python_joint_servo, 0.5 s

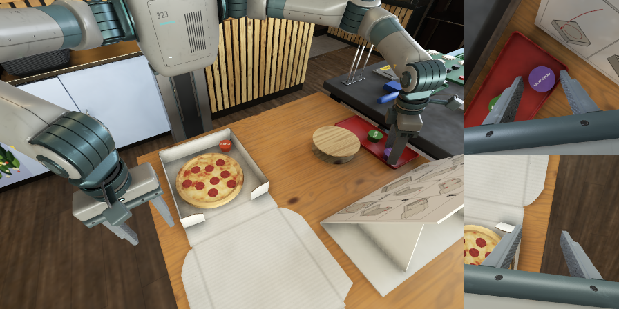R joints 108 43 -119 89 107 -71 41, 665 -300 122, 0 7 -100, -1 -100 -7, 70. L joints 83 47 -93 73 -100 78 -110, 727 439 27, 10 10 -99, 67 -74 0, 67. Torso joints 664. Base. Camera 952 -224 571, -63 28 -72, 46 89 -6
right.servo_j([1.888, 0.745, -2.079, 1.559, 1.862, -1.243, 0.719])
right.gripper.move(0.070)
left.servo_j([1.450, 0.822, -1.618, 1.271, -1.745, 1.366, -1.928])
left.gripper.move(0.067)
torso.move(0.664)
base.move(0.000, 0.000, 0.000)

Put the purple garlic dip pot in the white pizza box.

left.servo_j([1.465, 0.825, -1.614, 1.280, -1.739, 1.385, -1.926])
left.gripper.move(0.040)
